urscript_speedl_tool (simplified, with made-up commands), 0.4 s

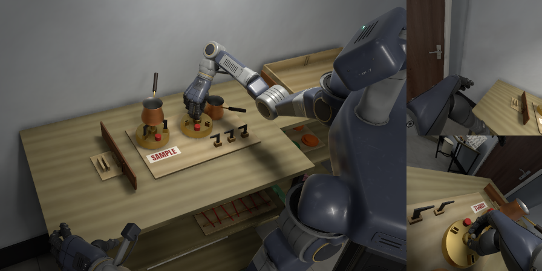R 58 975 1206, 0 100 0, -52 0 -85, 10, tips 15 35 125, 24 60 125, 6 59 126, -10 40 66, -21 39 60. L -189 783 525, -4 62 78, 97 20 -11, 96, tips 15 12 123, 21 -106 124, 4 -106 125, -13 -107 122, -28 -104 102. Base. Camera 1052, 5 67 74, 100 -8 0

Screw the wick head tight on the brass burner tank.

right: speedl(in_tool([0.001, 0.000, 0.004, 0.00, 0.00, 0.30]), a=5)
right: rq_move(255)
right: set_thumb([0.003, 0.017, -0.007])
right: set_index([-0.002, -0.002, -0.002])
right: set_middle([0.000, -0.006, -0.005])
right: set_ring([0.000, 0.000, -0.007])
right: set_little([0.000, -0.002, -0.006])
left: speedl(in_tool([0.000, 0.000, 0.000, 0.00, 0.00, 0.00]), a=5)
left: rq_move(0)
left: set_thumb([0.000, 0.000, 0.000])
left: set_index([0.000, 0.000, 0.000])
left: set_middle([0.000, 0.000, 0.000])
left: set_ring([0.000, 0.000, 0.000])
left: set_little([0.000, 0.000, 0.000])
set_base([0.000, 0.000, 0.000])
